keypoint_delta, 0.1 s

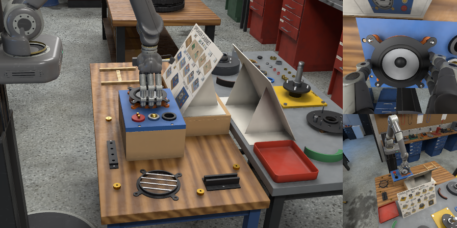R -59 721 1527, 0 100 0, 17 0 -98, 145, tips 0 -83 177, 30 78 179, 0 85 177, -30 79 178. Base. Camera 1694, 2 47 88, 100 -5 0

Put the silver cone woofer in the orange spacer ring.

R499501500503500486498500516t500549502i500479503m500467506r500475503 B500500500
